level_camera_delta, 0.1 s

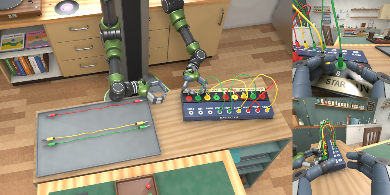R 92 1103 821, 96 14 -25, -24 -8 -97, 22, tips 0 -20 130, 12 19 131, -12 19 131. L 263 1202 896, 21 10 -97, -98 9 -20, 22, tips 0 20 129, 12 -20 131, -12 -19 131. Base. Camera 1269, 0 81 59, 100 0 0

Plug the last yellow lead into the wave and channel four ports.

R500500500500500500499t500500500i500500500m500500500 L491487543500500500500t500500499i500501500m500500500 B500500500
